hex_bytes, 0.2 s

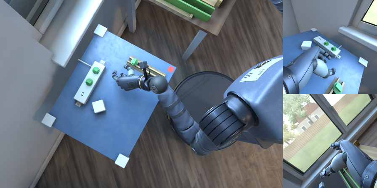R 259 882 569, -98 10 -18, -19 -13 97, 96, tips 15 -12 123, 21 106 124, 4 106 125, -13 107 122, -28 104 102. L -83 1142 224, -32 70 64, 88 -3 48, 21, tips 15 -22 124, 15 -72 125, 6 -43 75, -10 -40 66, -21 -40 59. Base. Camera 1210, 1 99 10, 100 -1 0

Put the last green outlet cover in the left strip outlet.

80080080080080080000080080080080080080080080080080080080080080080080D8EA80F96982B6D3C65800800800800800800800800800800800800800800800800800800
